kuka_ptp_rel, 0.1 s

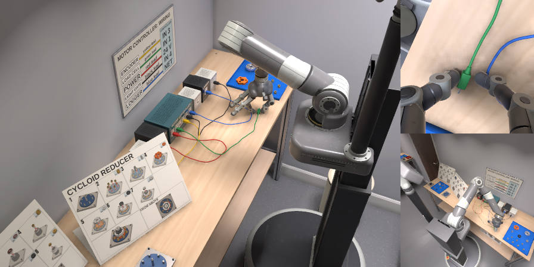R joints -2 63 -55 123 -84 -55 63, 352 -313 24, 0 0 -100, 93 37 0, 20, tips 0 -23 176, 30 124 157, 0 21 178, -30 124 157. Torso joints 870. Camera 126 1300 1346, 23 -70 -68, -96 -30 -1

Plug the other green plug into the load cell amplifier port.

PTP_REL {A1 -0.04, A2 0.02, A3 0.06, A4 0.06, A5 0.18, A6 0.12, A7 -0.36}
GRIP(0.0)
